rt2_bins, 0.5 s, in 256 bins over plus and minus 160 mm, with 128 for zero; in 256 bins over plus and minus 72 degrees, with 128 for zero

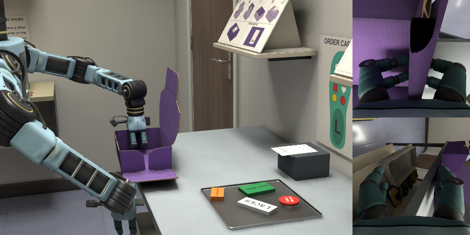R 382 -301 771, 17 84 -52, 11 51 85, 109, tips 19 -63 132, 19 63 132, -19 62 132, -19 -62 132. L 480 102 800, 0 0 -100, 1 100 0, 4, tips 19 12 106, 19 -8 105, -19 -9 105, -19 11 106. Base. Camera 240 -1521 1326, 22 94 -24, 97 -24 -3

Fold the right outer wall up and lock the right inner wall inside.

0 136 148 176 110 131 134 174 128 149 128 128 99 127 128 98 127 128 157 127 128 128 128 128 128 128 255 128 128 128 128 128 128 128 128 128 128 128 128 128 128 128
